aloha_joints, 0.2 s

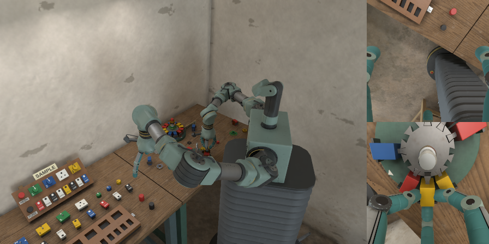R joints 81 62 -94 139 -134 103 -45, 328 -264 82, 0 0 -100, 0 -100 0, 19, tips 0 -19 146, 15 9 146, -13 7 146. L joints 127 42 -105 89 -107 126 -58, 490 262 380, 0 0 -100, 50 -86 0, 142, tips 0 82 147, 71 -41 147, -71 -41 147. Torso joints 377. Base. Camera 144 1078 1159, 20 -81 -55, -97 -23 -2
[2.220, 0.729, -1.832, 1.546, -1.872, 2.198, -1.018, 1.00, 0.000, 0.082, 0.147, 0.071, -0.041, 0.147, -0.071, -0.041, 0.147, 1.417, 1.088, -1.643, 2.424, -2.340, 1.798, -0.787, 0.13, 0.000, -0.019, 0.146, 0.015, 0.009, 0.146, -0.013, 0.007, 0.146, 0.377, 0.000, 0.000, 0.000]

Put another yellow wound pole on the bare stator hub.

[2.220, 0.730, -1.832, 1.547, -1.872, 2.198, -1.018, 1.00, 0.000, 0.082, 0.147, 0.071, -0.041, 0.147, -0.071, -0.041, 0.147, 1.405, 1.085, -1.648, 2.420, -2.352, 1.788, -0.782, 0.02, 0.001, -0.007, 0.140, 0.005, -0.004, 0.139, -0.010, 0.003, 0.144, 0.377, 0.000, 0.000, 0.000]
